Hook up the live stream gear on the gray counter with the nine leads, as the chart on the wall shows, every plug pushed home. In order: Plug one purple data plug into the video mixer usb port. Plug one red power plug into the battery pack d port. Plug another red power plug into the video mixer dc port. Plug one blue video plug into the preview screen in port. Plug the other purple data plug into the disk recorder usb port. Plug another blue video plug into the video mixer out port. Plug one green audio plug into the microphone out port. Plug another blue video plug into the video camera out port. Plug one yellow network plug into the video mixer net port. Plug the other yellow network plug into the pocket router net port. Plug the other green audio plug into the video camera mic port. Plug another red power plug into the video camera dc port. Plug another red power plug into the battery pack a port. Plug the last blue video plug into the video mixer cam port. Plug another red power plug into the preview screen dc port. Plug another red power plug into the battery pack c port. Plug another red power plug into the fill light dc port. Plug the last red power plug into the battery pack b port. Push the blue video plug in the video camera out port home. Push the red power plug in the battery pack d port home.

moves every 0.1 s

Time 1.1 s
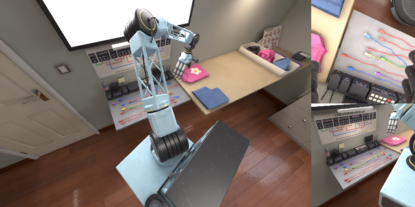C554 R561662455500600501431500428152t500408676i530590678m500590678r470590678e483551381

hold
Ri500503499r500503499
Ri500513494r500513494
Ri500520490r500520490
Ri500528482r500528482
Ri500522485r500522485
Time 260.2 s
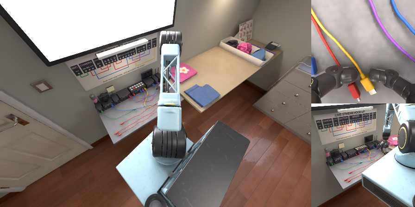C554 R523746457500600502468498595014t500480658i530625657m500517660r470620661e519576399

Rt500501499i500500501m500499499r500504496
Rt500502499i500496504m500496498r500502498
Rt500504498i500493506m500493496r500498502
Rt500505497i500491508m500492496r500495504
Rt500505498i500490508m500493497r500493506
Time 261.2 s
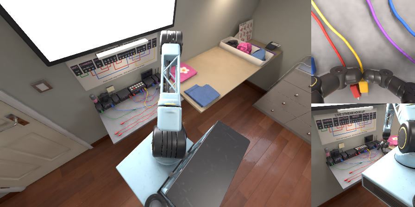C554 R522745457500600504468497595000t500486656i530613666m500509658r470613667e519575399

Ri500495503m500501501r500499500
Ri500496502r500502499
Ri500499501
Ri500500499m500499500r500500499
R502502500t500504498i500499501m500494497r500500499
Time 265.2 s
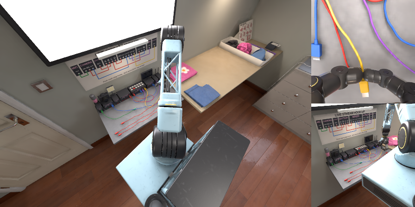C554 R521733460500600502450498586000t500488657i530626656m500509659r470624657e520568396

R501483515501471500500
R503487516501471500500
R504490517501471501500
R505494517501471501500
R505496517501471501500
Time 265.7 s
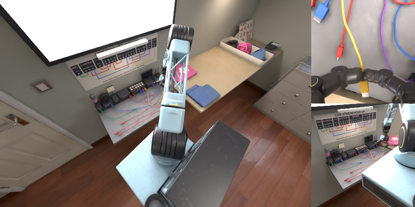C554 R523728468498600504414497550000t500488657i530626655m500509659r470626655e529567395

R504499517501470501500
R504500518501471501500
R505501518501471501500
R505501518501471501500
R504502518502471501500
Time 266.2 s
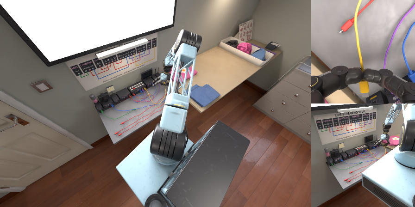C554 R525728477496600503400496500000t500488657i530626655m500509659r470626655e541575396

R505502519502471501500
R505503519501471501500
R505505520501471501500
R505507520501472501500
R504509520501474501500
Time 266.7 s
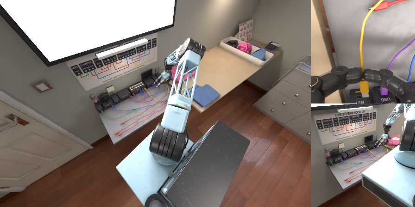C554 R527730487493600501413495451000t500488657i530626655m500509659r470626655e550587398

R502512520501480501500
R500516519501485501500
R497519518501492500500
R496520516
R496514510
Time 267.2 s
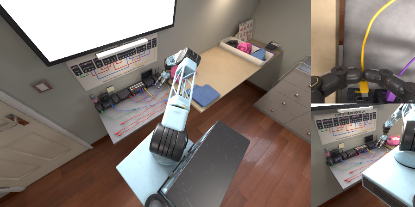C554 R527739496492600500423494436000t500488657i530626655m500509659r470626655e549602402

R499506504
hold
hold
hold
R500501505500499500500
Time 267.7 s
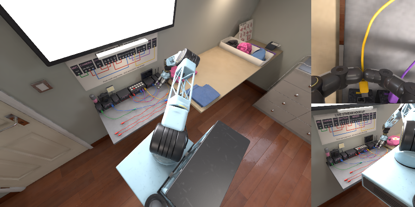C555 R527739496493600501423495437000t500488657i530626655m500509659r470626655e549604402

R499501509
R496502511
R494500509
R496499505
hold
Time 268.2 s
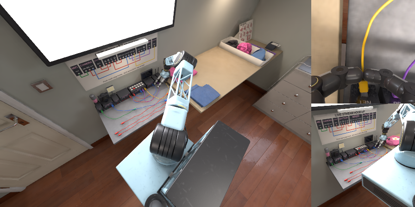C554 R525740500492600501423495436000t500488657i530626655m500509659r470626655e546608404

hold
R498500501
R495499502
R492498503
R491497503500500499500r500499501
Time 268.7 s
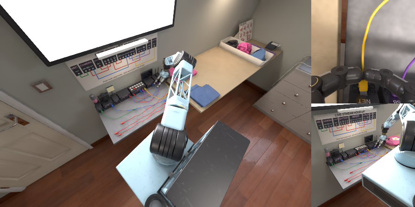C554 R524739501493600501423495436000t500488657i530626655m500510659r470626655e545608404

R491498504
R492499504
R493500505
R493499506
R492500507
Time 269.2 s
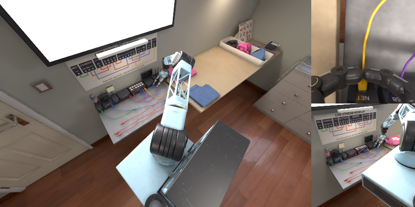C554 R523739502493600501423495436000t500487657i530626655m500510659r470626656e543609405

R491500507
R491500508
hold
R493499507
R493499508
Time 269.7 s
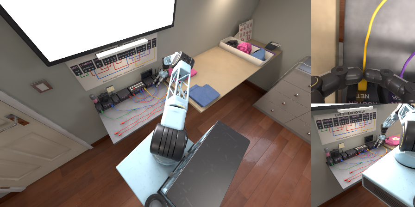C554 R522739503493600501423495436000t500488657i530626655m500510659r470626656e542610405

hold
hold
R495499504
R497499500
R499499498
R500499497
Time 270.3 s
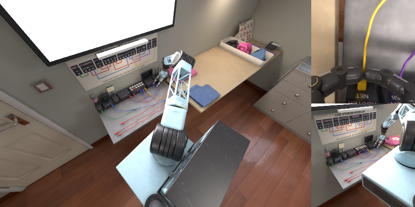C554 R522739502493600501423496436000t500487657i530626655m500510659r470626656e543608405

hold
R499499499
R500499499499500500500
hold
hold
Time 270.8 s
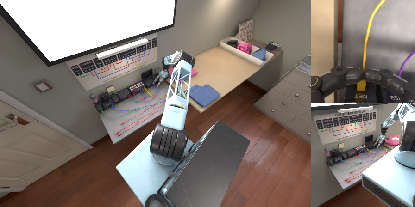C554 R522739501493600500423495436000t500487657i530626655m500510659r470626656e544608404

Rt500496501i500499501m500506501r500499501
Rt500492501m500509501
R500500500t500491501m500511502
Rt500495500i500499501m500505500
Rt500499500m500501500
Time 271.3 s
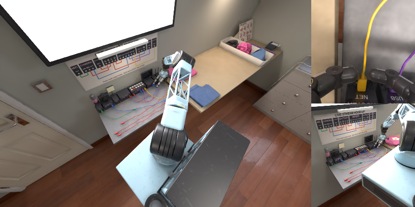C554 R522739501493600500423495436015t500480658i530625657m500518660r470625657e543608405

Rm500498500
R500499499
Rm500499500
R501496498
R502491497
R503485496
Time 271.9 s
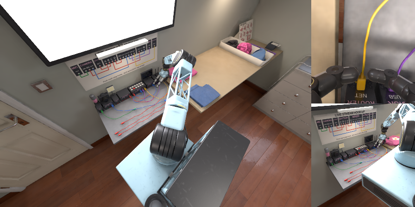C555 R523736500493600500423495436013t500481658i530625657m500517660r470625657e544606404

R504480495
R503483495
R502490497
hold
hold
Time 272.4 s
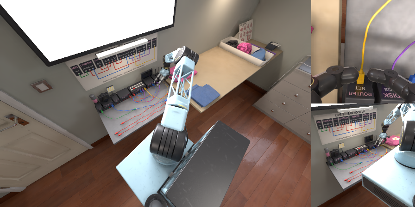C555 R524731499493600500423495436013t500481658i530625657m500517660r470625657e546600402

R490498488t500498500m500502500
R480494475500501500500t500495500m500505500
R470491464500505500500t500491500m500509500
R467490460500511500500t500490500m500510500
R465491458499518499500
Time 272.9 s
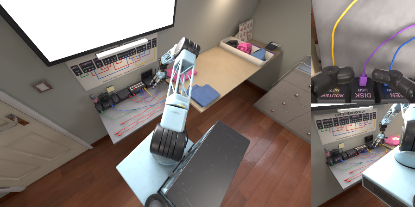C555 R512728485493600502417495444030t500472658i530625657m500526660r470625657e543587400

R465491456499522499500
R467492454499524499500
R471493452499525499500
R472494451498527499500
R471494451498528500500
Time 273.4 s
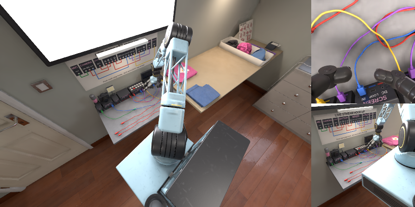C554 R496725461496600503401496486036t500469658i530625657m500529660r470625657e527566394

R469495452498530500500
R468496454498531499500
R465497455498531499500
R464498456498531499500
R463498457498531499500
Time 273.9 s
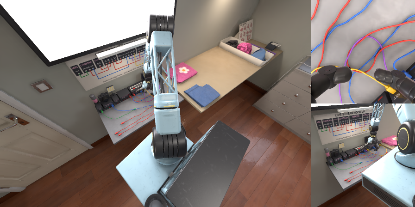C554 R480723438497600503408496540036t500469658i530625657m500529660r470625657e503553387

R462499459498530499500
R459500462499528499500
R458501463499527499500
R456501464499525500500
R457502465499522500500
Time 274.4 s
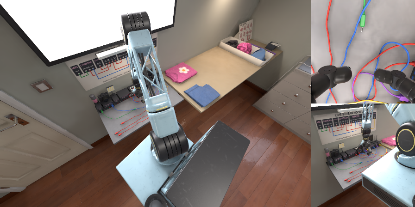C554 R459724420499600502438497578036t500469658i530625657m500529660r470625657e478548377

R463503466499516500500
R469504466499510500500
R475503471499505500500
R481502476
R489501487
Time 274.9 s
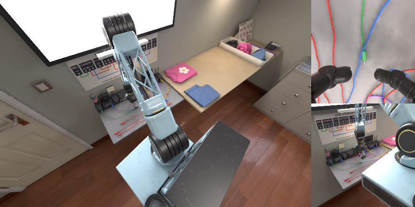C554 R445725405499600501449498586036t500469658i530625657m500529660r470625657e463547369

R496501495
hold
R500500500
hold
hold
